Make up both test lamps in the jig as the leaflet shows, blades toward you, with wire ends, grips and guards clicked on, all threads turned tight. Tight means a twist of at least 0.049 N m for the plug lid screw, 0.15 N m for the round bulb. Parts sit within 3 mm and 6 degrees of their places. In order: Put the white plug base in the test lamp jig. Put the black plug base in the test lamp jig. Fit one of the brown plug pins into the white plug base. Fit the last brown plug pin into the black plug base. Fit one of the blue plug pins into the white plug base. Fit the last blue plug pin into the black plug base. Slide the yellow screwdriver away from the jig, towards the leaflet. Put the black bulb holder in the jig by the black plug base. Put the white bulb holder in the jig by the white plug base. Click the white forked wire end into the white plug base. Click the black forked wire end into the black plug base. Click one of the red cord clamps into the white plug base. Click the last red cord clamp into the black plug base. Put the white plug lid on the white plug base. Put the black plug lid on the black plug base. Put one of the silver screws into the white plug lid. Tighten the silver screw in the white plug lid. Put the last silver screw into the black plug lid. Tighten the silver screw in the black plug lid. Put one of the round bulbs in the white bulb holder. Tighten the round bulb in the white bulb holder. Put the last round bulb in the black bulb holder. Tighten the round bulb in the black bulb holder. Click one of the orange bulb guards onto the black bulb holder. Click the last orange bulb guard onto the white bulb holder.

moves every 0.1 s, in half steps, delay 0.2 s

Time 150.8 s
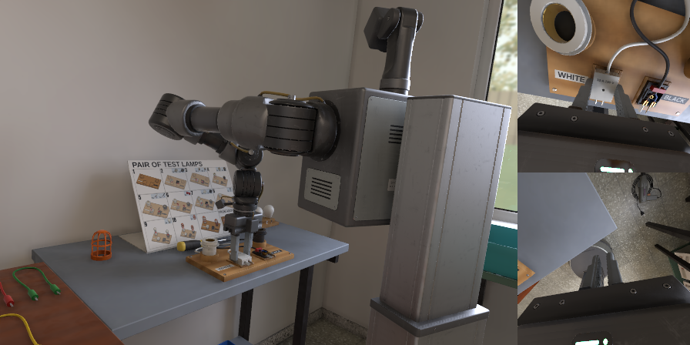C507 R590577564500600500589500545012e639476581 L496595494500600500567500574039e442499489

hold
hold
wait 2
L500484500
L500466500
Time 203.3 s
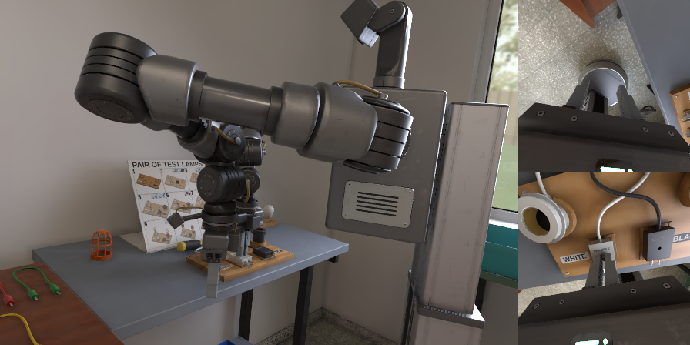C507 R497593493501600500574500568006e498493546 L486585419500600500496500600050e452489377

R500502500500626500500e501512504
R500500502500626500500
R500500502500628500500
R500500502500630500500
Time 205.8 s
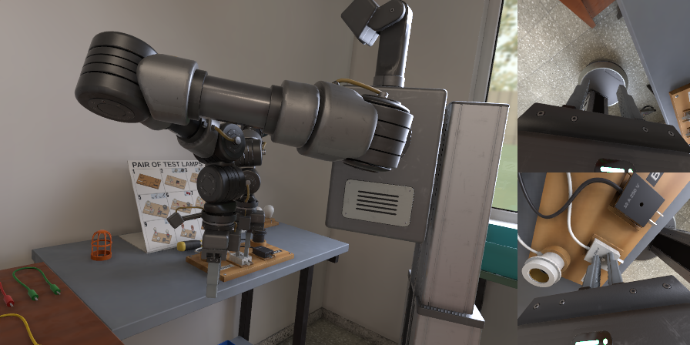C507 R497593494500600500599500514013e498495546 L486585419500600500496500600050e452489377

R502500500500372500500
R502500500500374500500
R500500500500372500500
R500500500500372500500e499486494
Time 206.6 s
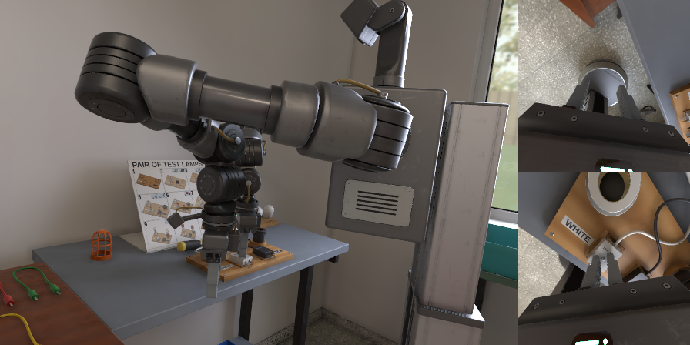C507 R497593494500600501466499594013e497490543 L486585419500600500496500600050e452489377

R500500502498372500500
R500500502500372500500e500486496
R500500500500372500500
R500498500500374500500
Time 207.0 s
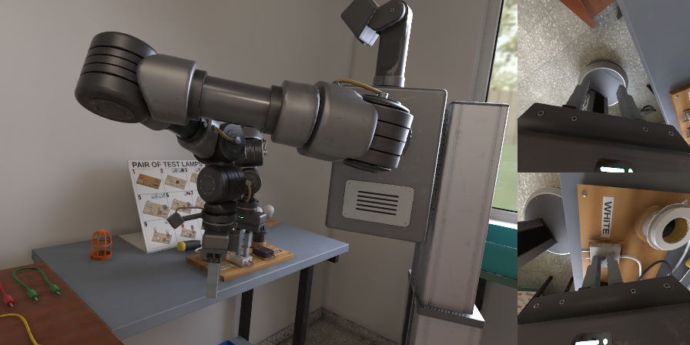C507 R497593494500600500406500533013e497487543 L486585419500600500496500600050e452489377

R500500498500372498500e499486494
R498500500500372500500
R498500500500370500500
R500500500500382500500e499486492
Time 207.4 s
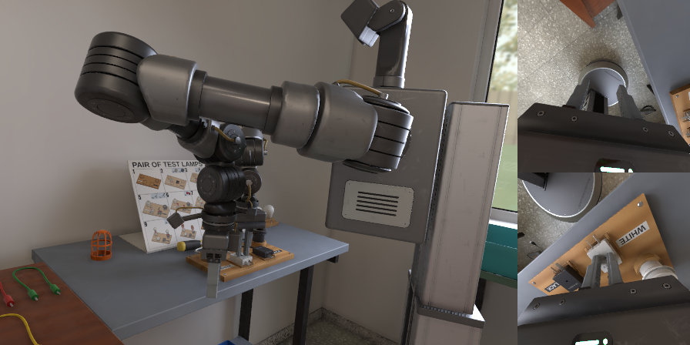C507 R497593494500600500414500449013e497485541 L486585419500600500496500600050e452489377

R502500500500422500500
R500500500500466500500
hold
hold
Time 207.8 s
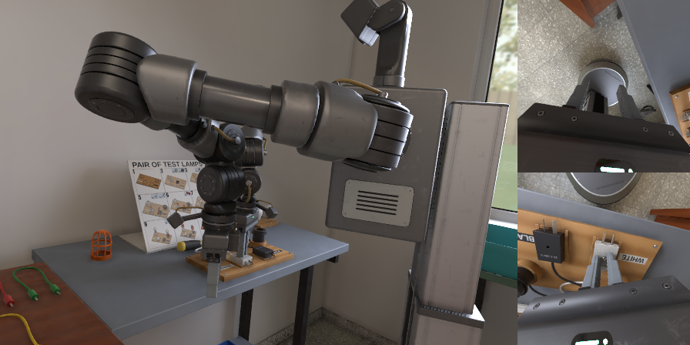C507 R497593494500600500474500403013e497482539 L486585419500600500496500600050e452489377

hold
R500498500500502500487
hold
hold
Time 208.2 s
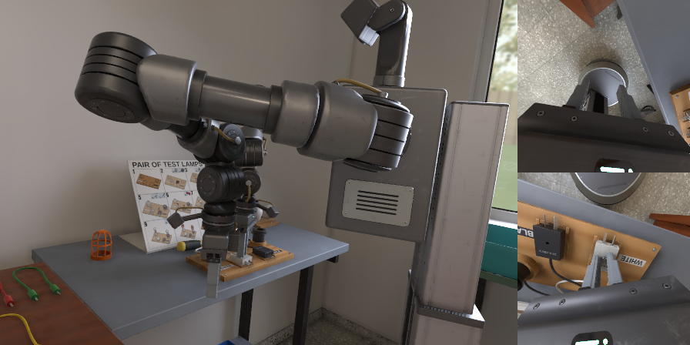C507 R497593494500600500477500403013e497482539 L486585419500600500496500600050e452489377

hold
hold
R502500500
R502500500500524500500
R502500500500570500500
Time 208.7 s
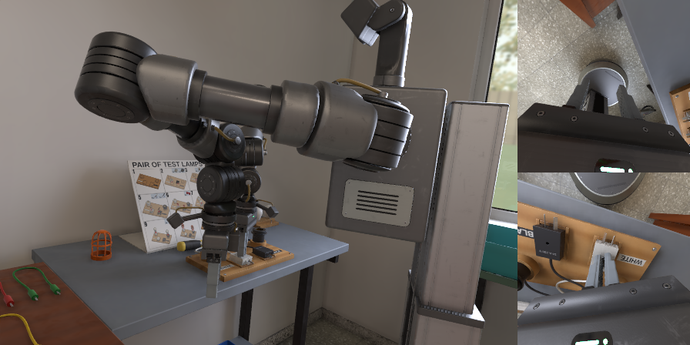C507 R497593494500600500477500403006e497482539 L486585419500600500496500600050e452489377

R500500500500606500500
R502500500500620500500e500510504
R502500502500624500500
R502500502500622500500
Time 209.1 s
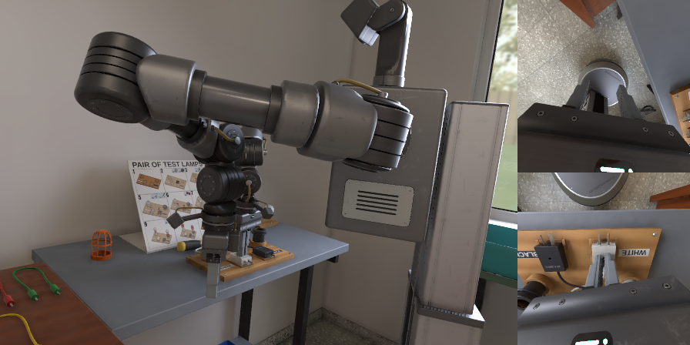C507 R497593494500600500441500419006e497484540 L486585419500600500496500600050e452489377

R502500502500622500500e501510506
R500500502500624500500
R500500500500622500500
R500500500500622500500
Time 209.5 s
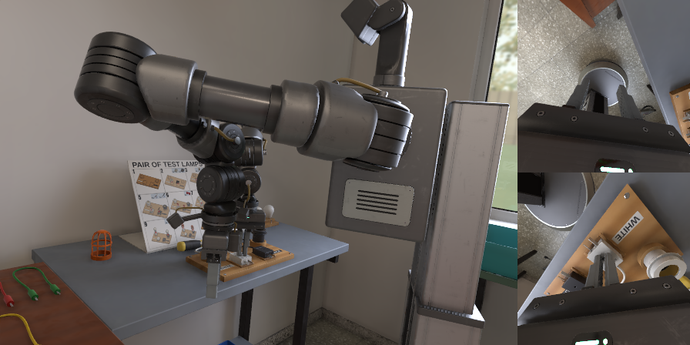C507 R497593494500600500400500492006e497486542 L486585419500600500496500600050e452489377

R500500500500622500500e501510506
R500498502502624500500
R500498502502624500500
R500500500502622500500
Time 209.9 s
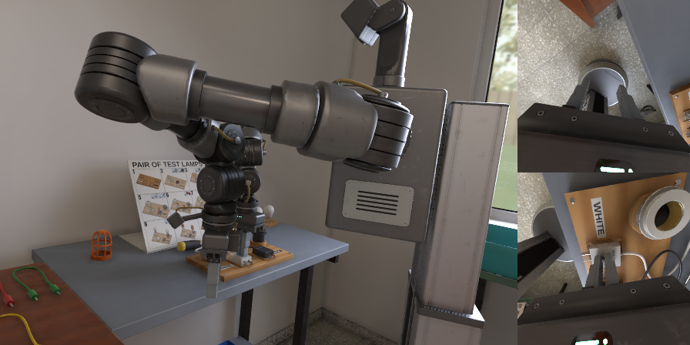C507 R497593494500600500428500569006e497489544 L486585419500600500496500600050e452489377

R500500500500624500500e501510506
R500500502500620500500
R500500502500622500500
R500500502502624500500
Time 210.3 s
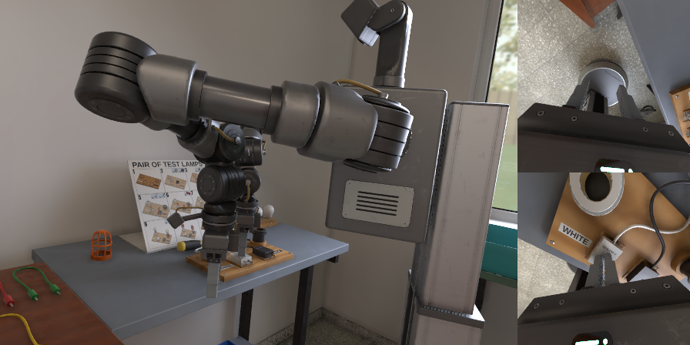C507 R497593494501600500505500600006e497491545 L486585419500600500496500600050e452489377

R500500502502624500500e500508502
R500500502502622500500
R500500502500622498500
R502500502500624498500e501508504
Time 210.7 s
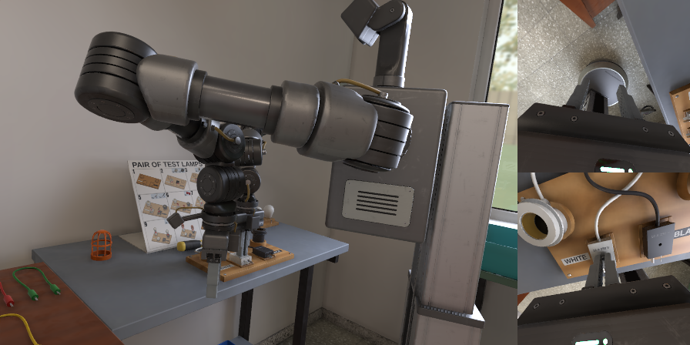C507 R497593493500600500578500563006e498493546 L486585419500600500496500600050e452489377

R502500502500624500500
R502500502502622500500
R500500500500622500500
R500500500500622500500
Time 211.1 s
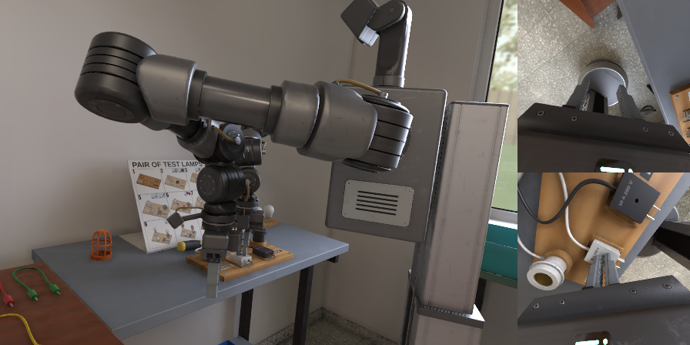C507 R497593494500600500599500483006e498495547 L486585419500600500496500600050e452489377

R500500500500606500500e500508502 Le500498500
R500500500500582500500
R498500500500556500500
R498500500500536500500
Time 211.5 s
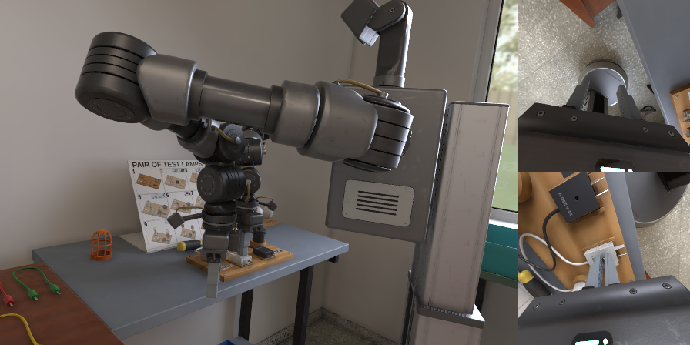C507 R497593494500600500556500417006e498498548 L486585419500600500496500600050e452489377

R500500500500520500500
hold
hold
hold
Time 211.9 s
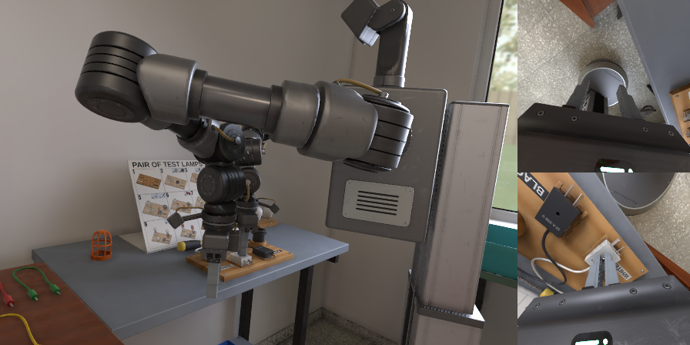C507 R497593494500600500530500405006e498499549 L486585419500600500496500600050e452489377

R500500502500500500510
R500500502500500500507
hold
hold
hold
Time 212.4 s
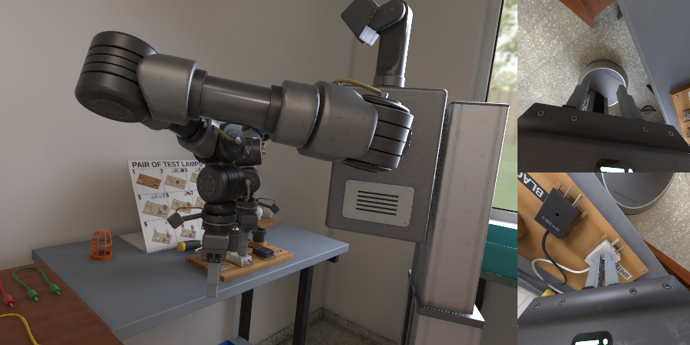C507 R497593494500600500529500404007e499499549 L486585419500600500496500600050e452489377

R500500498
hold
hold
hold
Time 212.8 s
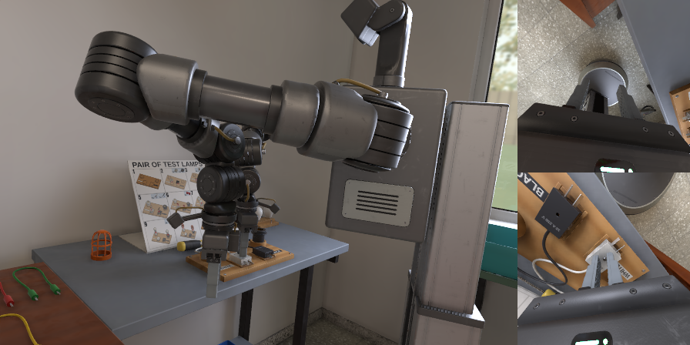C507 R497593494500600500529500404013e498499549 L486585419500600500496500600050e452489377

R500478514500508500503
R498458532500518500500
R496456566500528500500
R496474598500536500500e552468587
R495488618500540500500e566482601
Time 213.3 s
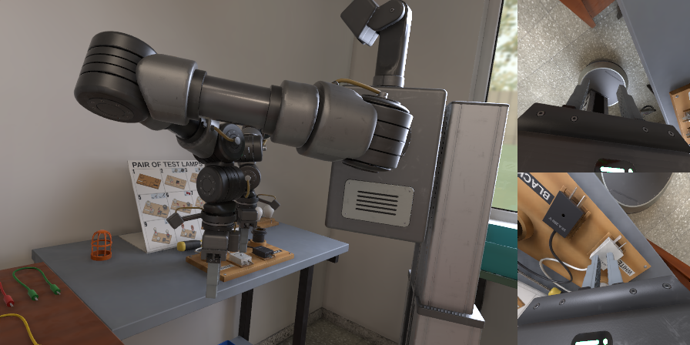C507 R497589496500600500524500403016e500496552 L486585419500600500496500600050e452489377

R495496622500542500500e572492598
R495500620500542500500
R497500621500542500500
R501500619500540500500
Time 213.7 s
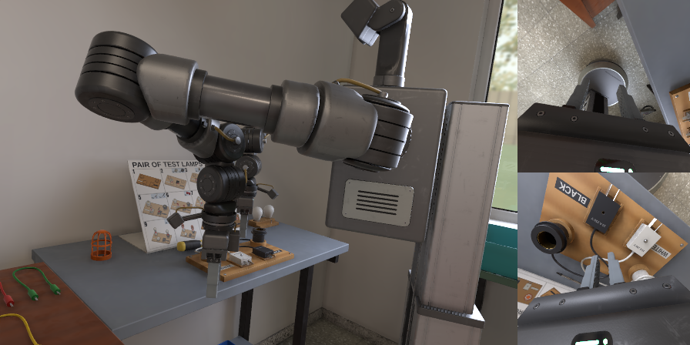C507 R496586518500600500498500400016e512492570 L486585419500600500496500600050e452489377

R505500620502540500500
R511500618502540500500e579494558
R517500619502542500500
R524500618500542500500
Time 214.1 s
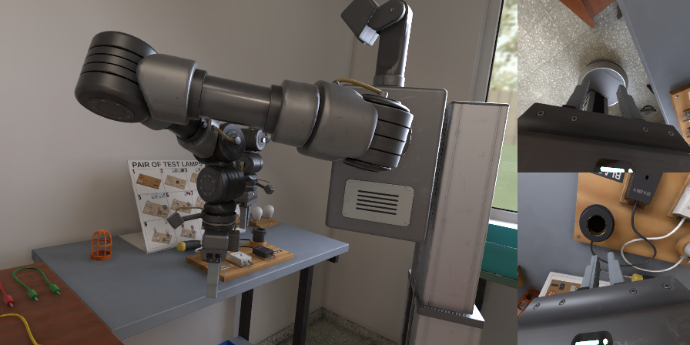C507 R496586542500600499469499405016e529492587 L486585419500600500496500600050e452489377

R530500617500540500500
R536500615500532500500
R542500612502524500500
R549500607502514500500e581498526
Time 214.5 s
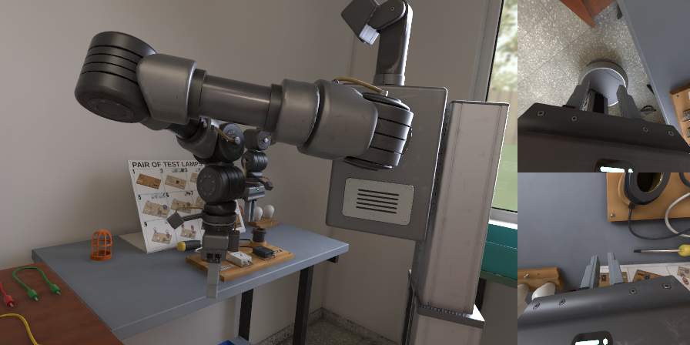C507 R500586566500600499443500418016e546492597 L486585419500600500496500600050e452489377

R553500605
R555500606
R558502604
R554506599
